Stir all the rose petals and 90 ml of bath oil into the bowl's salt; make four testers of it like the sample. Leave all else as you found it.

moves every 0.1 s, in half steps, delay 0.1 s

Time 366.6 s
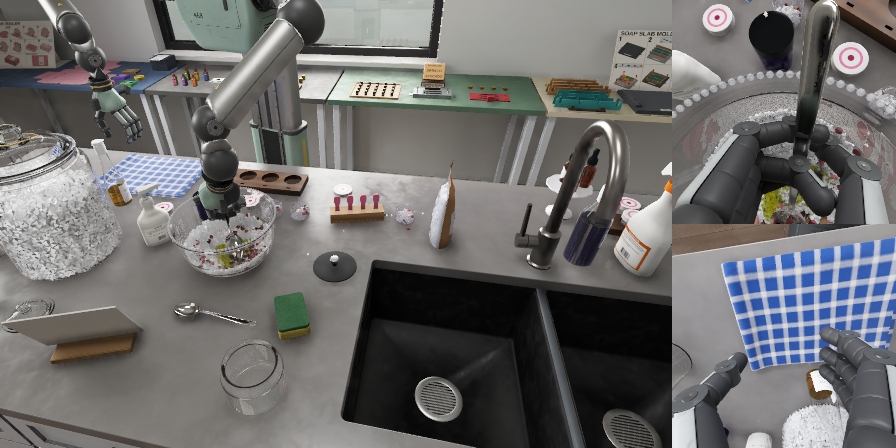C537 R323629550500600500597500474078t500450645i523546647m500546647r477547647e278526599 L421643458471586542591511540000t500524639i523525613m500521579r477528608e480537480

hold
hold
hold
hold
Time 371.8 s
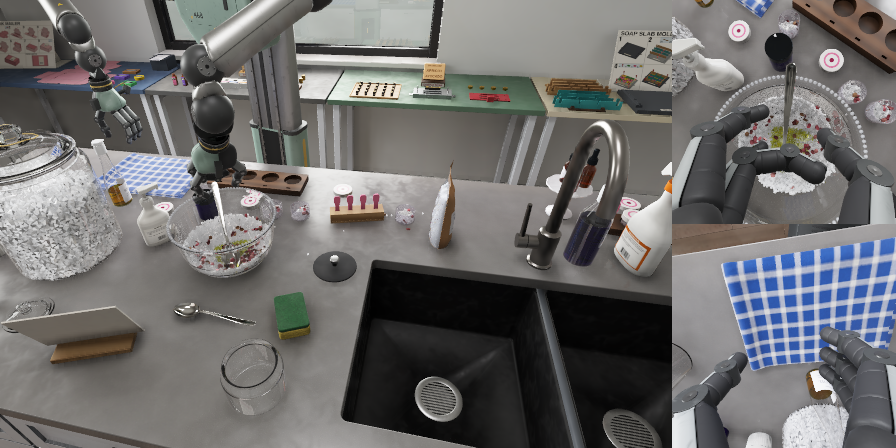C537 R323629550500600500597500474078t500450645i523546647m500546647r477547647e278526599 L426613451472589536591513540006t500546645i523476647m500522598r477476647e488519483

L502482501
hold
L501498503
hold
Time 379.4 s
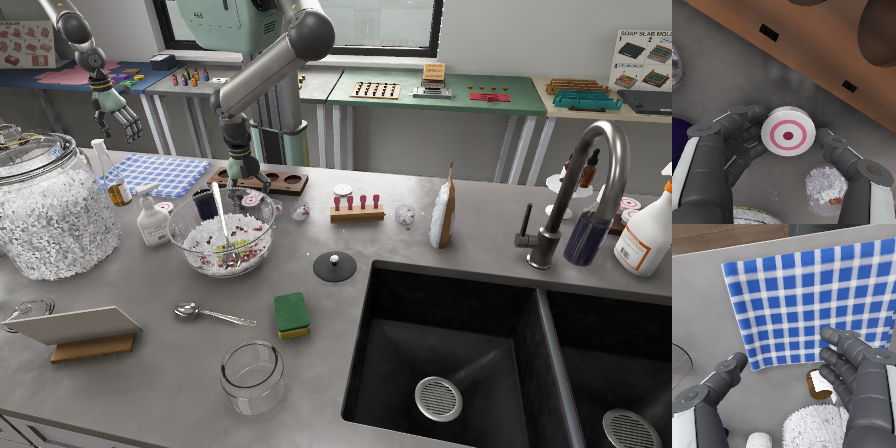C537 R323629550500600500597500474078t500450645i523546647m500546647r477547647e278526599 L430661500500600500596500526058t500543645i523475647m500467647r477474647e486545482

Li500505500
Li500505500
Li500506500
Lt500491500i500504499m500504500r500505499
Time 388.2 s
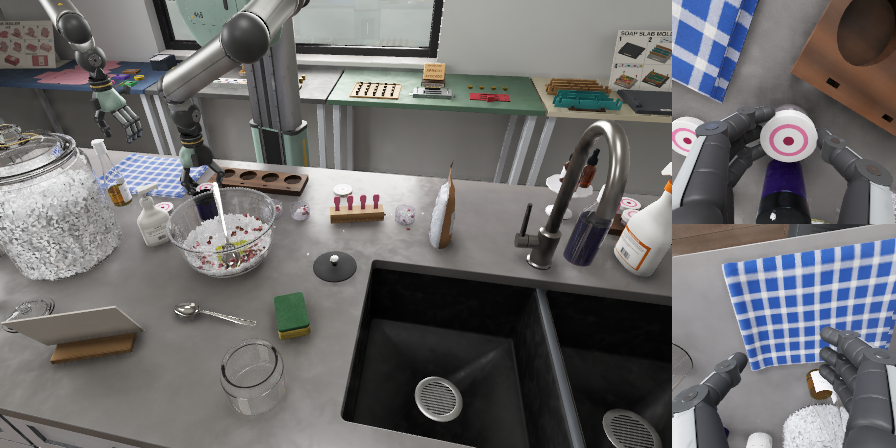C537 R323629550500600500597500474078t500450645i523546647m500546647r477547647e279526599 L394656509498600499597502526053t500541644i523482645m500470645r477477646e450545482

hold
hold
hold
hold
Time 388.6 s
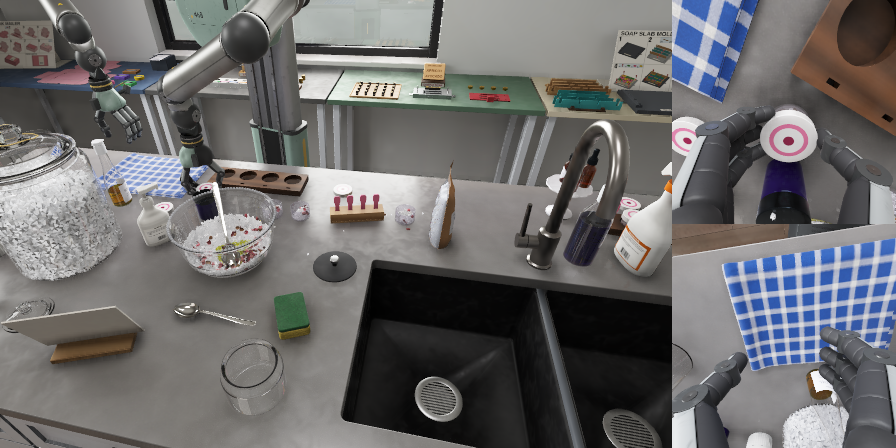C537 R323629550500600500597500474078t500450645i523546647m500546647r477547647e279526599 L394656509498600499597502526053t500541644i523482645m500470645r477477646e450545482

hold
hold
L506508501
L506498501
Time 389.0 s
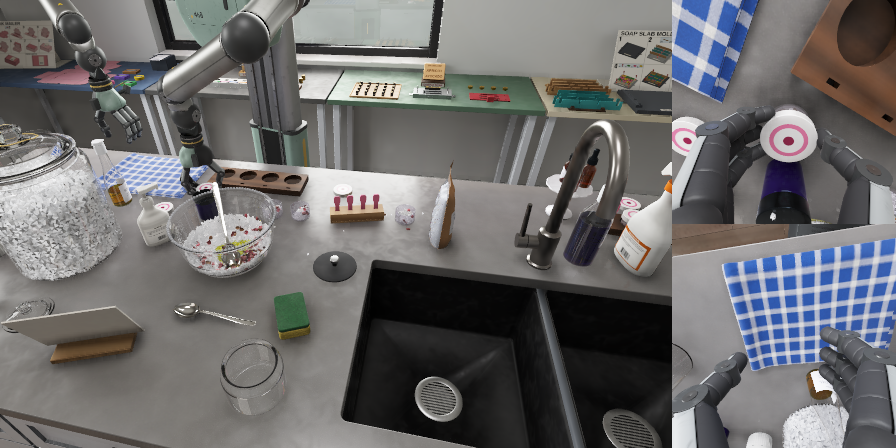C537 R323629550500600500597500474078t500450645i523546647m500546647r477547647e279526599 L394656509498600499597502526053t500541644i523482645m500470645r477477646e450545482

L508478502
L508454502
L505434507500502500500i500516494
L510430518500506500500e502452497
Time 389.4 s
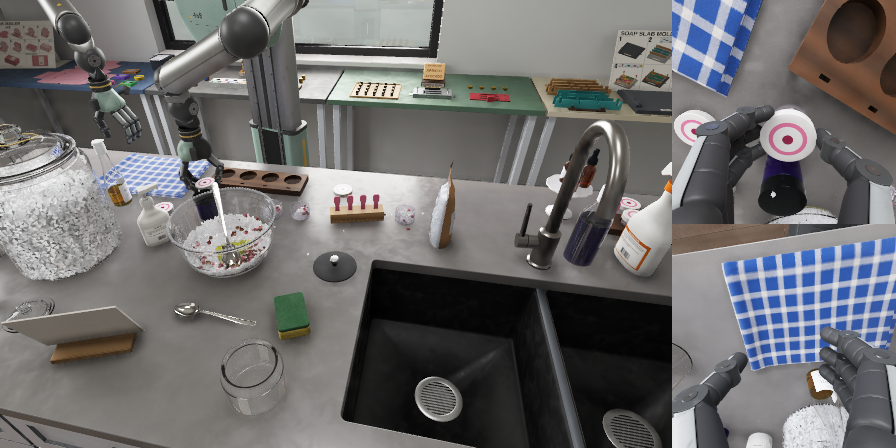C537 R323629549500600500597500474078t500450645i523546647m500546647r477547647e278526599 L395647509499600500597501525053t500540644i523481646m500470646r477476647e452540481

L520438542498516499500
L527452565500526500500
L532462576501530498500
L534470576501530498500
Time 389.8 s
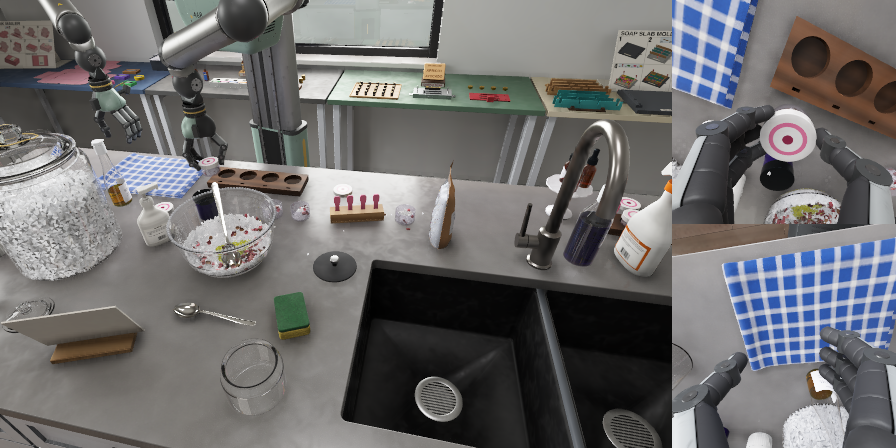C537 R323629550500600500597500474078t500450645i523546647m500546647r477547647e278526599 L400636522500600500600500508053t500540644i523481646m500470646r477476647e450533481

L527480557500522500500
L518486536500514500500
L509494519
hold
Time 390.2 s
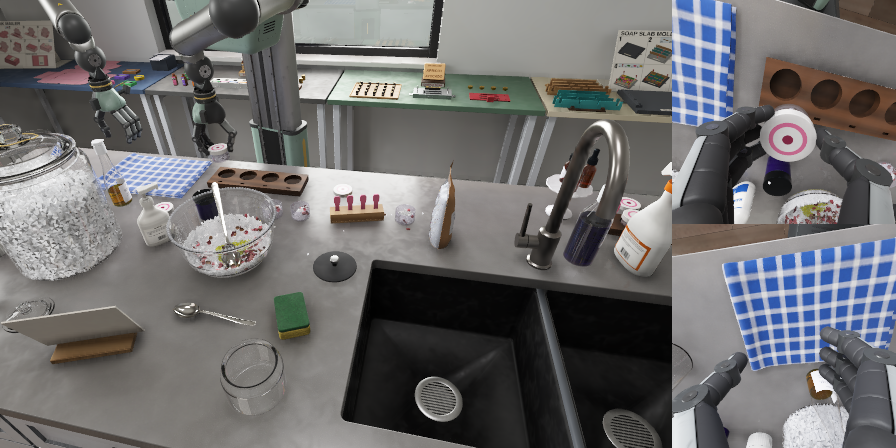C537 R323629550500600500597500474078t500450645i523546647m500546647r477547647e278526599 L404633531500600499600500496053t500540644i523481646m500470646r477476647e447532481

hold
hold
hold
hold
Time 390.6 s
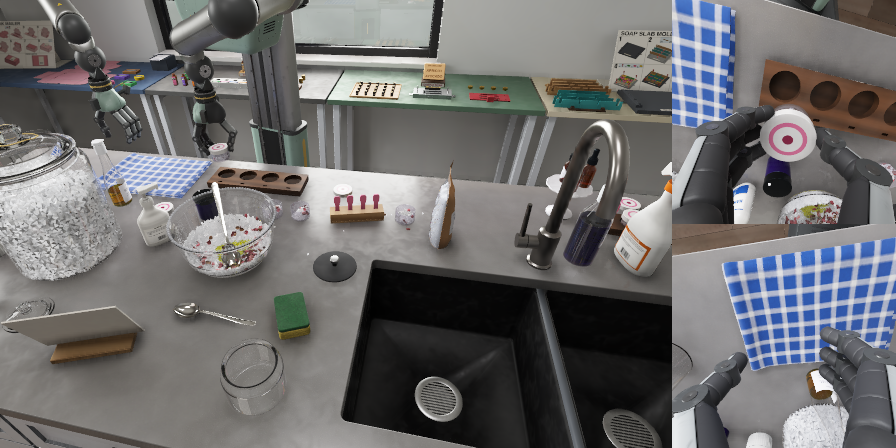C537 R323629550500600500597500474078t500450645i523546647m500546647r477547647e278526599 L404633531500600500600500496053t500540644i523481646m500470646r477476647e447532481

hold
hold
hold
L503508506503502499500
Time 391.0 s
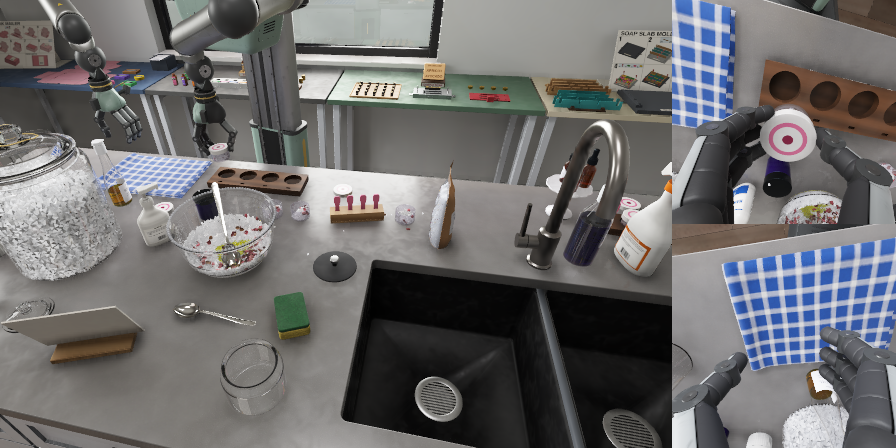C537 R323629550500600500597500474078t500450645i523546647m500546647r477547647e278526599 L404633531500600500600500497053t500540644i523481646m500470646r477476647e447532481

L502520513505502499500e500516500
L499540522512500500500e504532500
L497554529516500500500e512548500
L500556528513500501500e508548502
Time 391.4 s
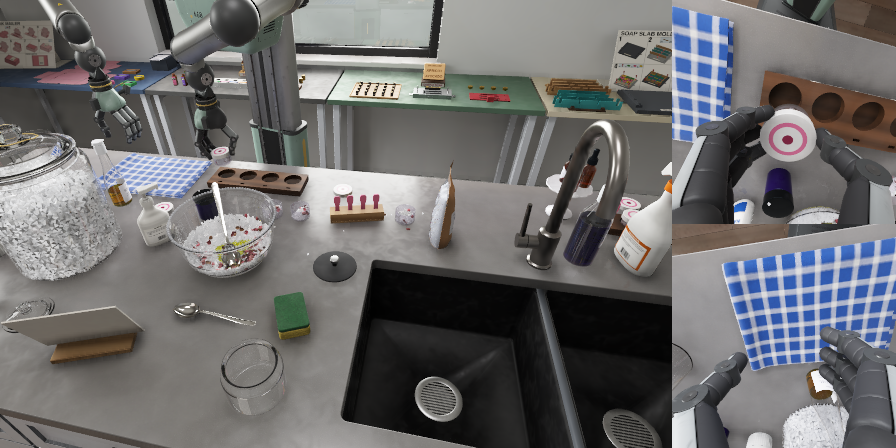C537 R323629550500600500597500474078t500450645i523546647m500546647r477547647e278525599 L403640534501600506600500496053t500540644i523481646m500470646r477476647e447536481

L500550521509500501500e508546502
L500538512506500501500e507534504
L502524501
L503514495500500500500
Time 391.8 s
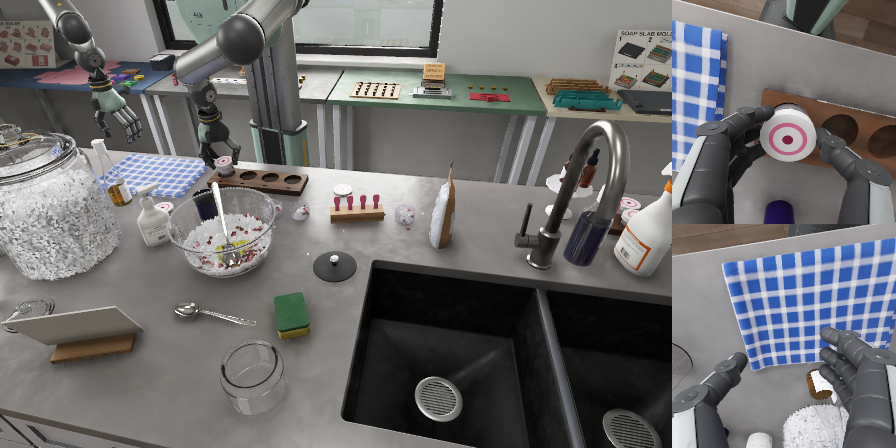C537 R323629550500600500597500474078t500450645i523546647m500546647r477547647e278526599 L403650537500599513600500496053t500540644i523481646m500470646r477476647e448546482

L503508495497500501500
L500506500490500501500
L500506507485500503500
L502510508486500501500
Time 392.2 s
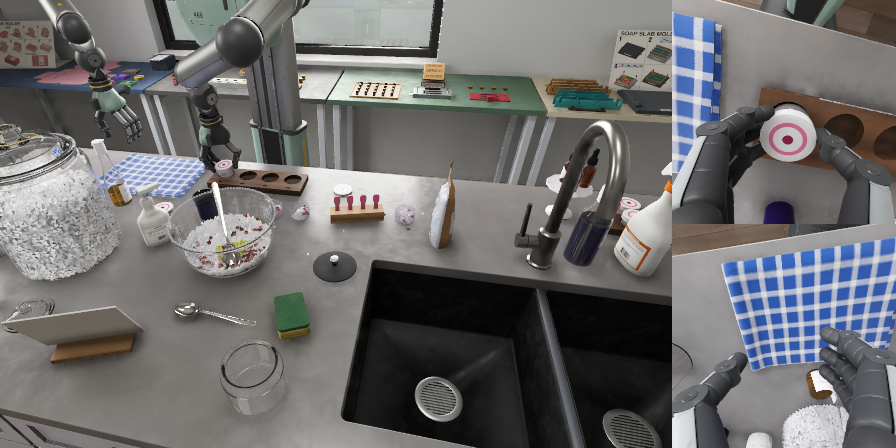C537 R323629550500600500597500474078t500450645i523546647m500546647r477547647e278526599 L403652537500600507600500496053t500540644i523481646m500470646r477476647e445548483

L502514508488500500500
L501512505491500499500
L502506504
L503504502497500501500
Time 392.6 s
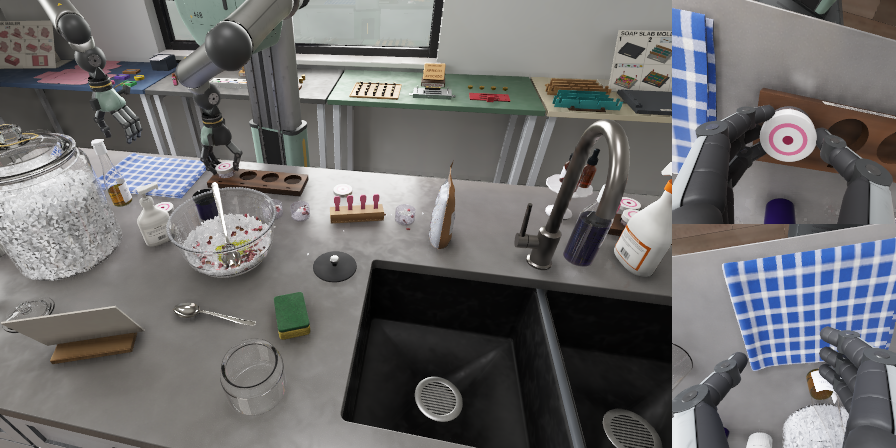C537 R323629550500600500597500474078t500450645i523546647m500546647r477547647e278526599 L403654538500600500600500496053t500540644i523481646m500470646r477476647e440550485

L503504502
hold
hold
hold
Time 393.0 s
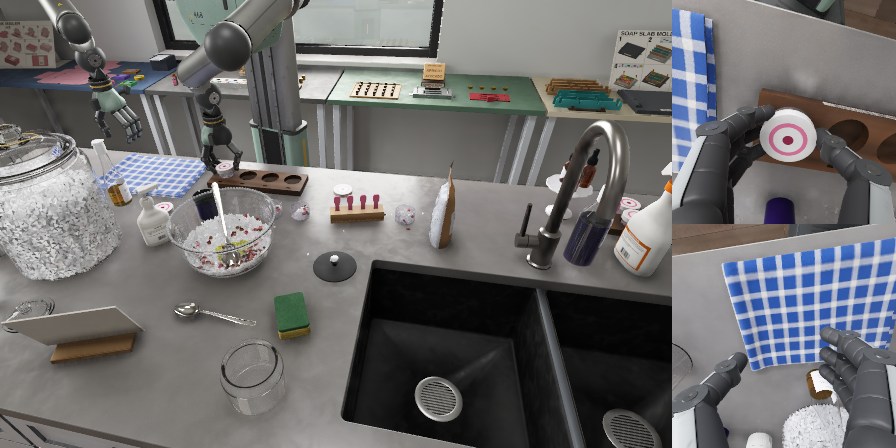C537 R323629550500600500597500474078t500450645i523546647m500546647r477547647e278526599 L403654538500600499600500496053t500540644i523481646m500470646r477476647e439550485

hold
hold
hold
hold
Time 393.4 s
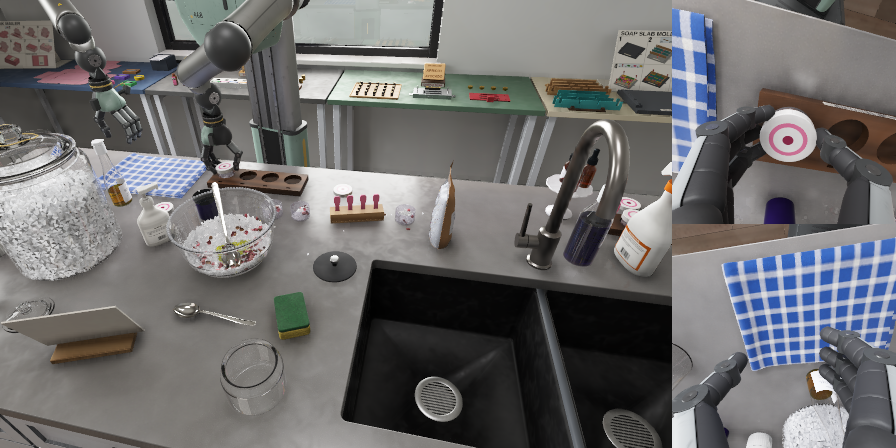C537 R323629550500600500597500474078t500450645i523546647m500546647r477547647e278526599 L403654538500600499600500496053t500540644i523481646m500470646r477476647e439550485

hold
hold
hold
hold
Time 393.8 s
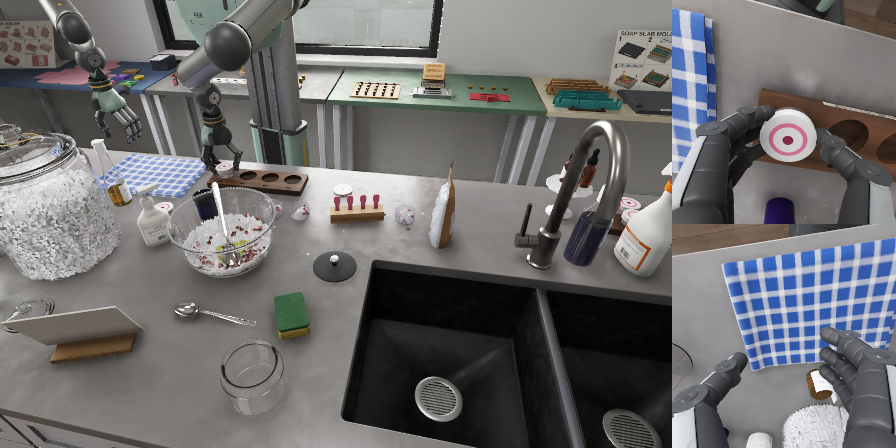C537 R323629550500600500597500474078t500450645i523546647m500546647r477547647e278526599 L403654538500600499600500496053t500540644i523481646m500470646r477476647e439550485

hold
hold
hold
hold
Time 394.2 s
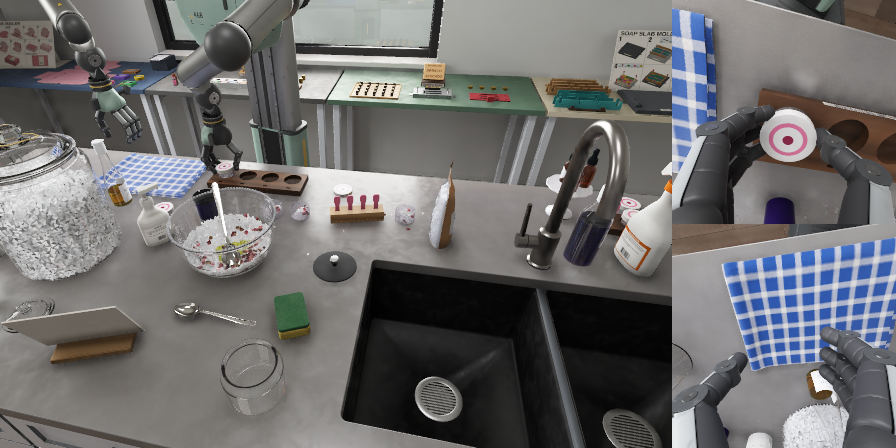C537 R323629550500600500597500474078t500450645i523546647m500546647r477547647e278526599 L403654538500600499600500496053t500540644i523481646m500470646r477476647e439550485

hold
hold
hold
hold
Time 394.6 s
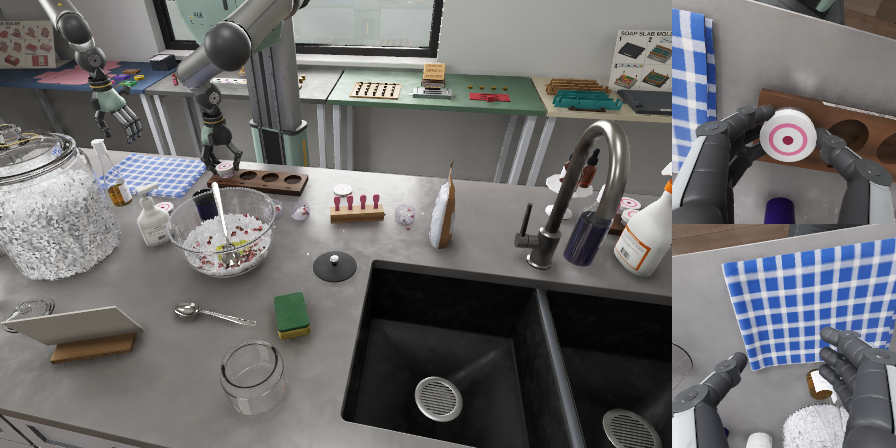C537 R323629550500600500597500474078t500450645i523546647m500546647r477547647e278526599 L403654538500600499600500496053t500540644i523481646m500470646r477476647e439550485

hold
hold
hold
hold
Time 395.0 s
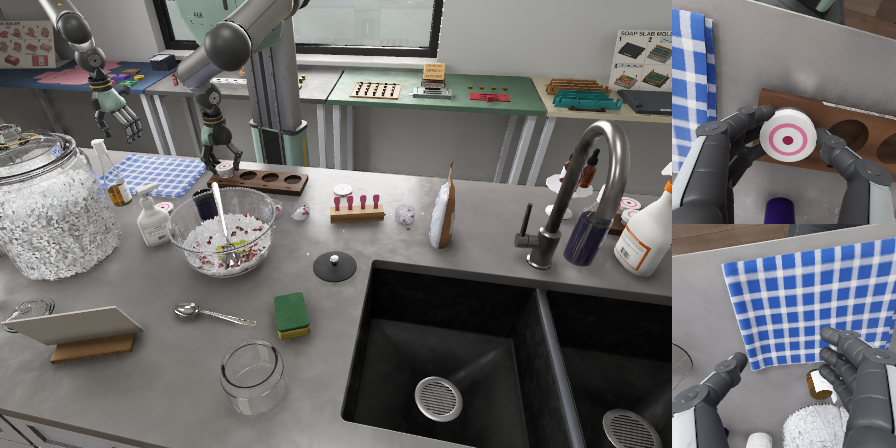C537 R323629550500600500597500474078t500450645i523546647m500546647r477547647e278526599 L403654538500600499600500496053t500540644i523481646m500470646r477476647e439550485

hold
hold
hold
hold
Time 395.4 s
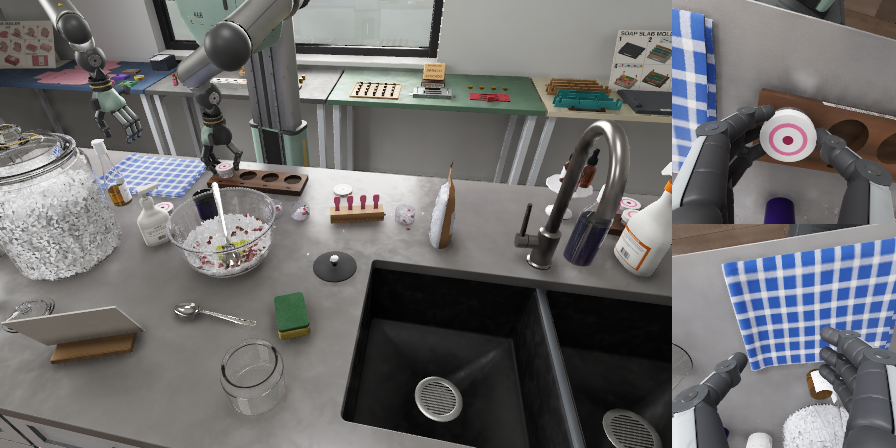C537 R323629550500600500597500474078t500450645i523546647m500546647r477547647e278526599 L403654538500600499600500496053t500540644i523481646m500470646r477476647e439550485

hold
hold
hold
hold
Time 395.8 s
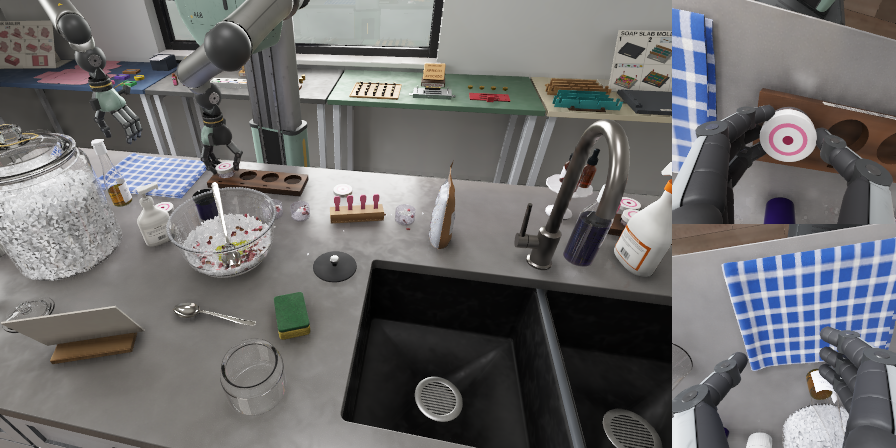C537 R323629550500600500597500474078t500450645i523546647m500546647r477547647e278526599 L403654538500600499600500496053t500540644i523481646m500470646r477476647e439550485

hold
hold
hold
hold
